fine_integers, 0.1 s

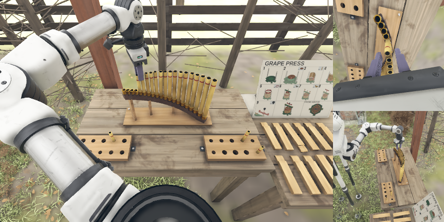R 764 107 261, 1 0 -100, 92 40 1, 31. Base. Head 0 49. Camera 248 0 630, 66 0 -75, 0 -100 0
76426,10688,26092,17190,26199,25,3141,0,0,0,-24,8511

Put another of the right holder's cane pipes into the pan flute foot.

76814,8547,28585,18135,25559,21,3141,-3,1,0,-32,8511
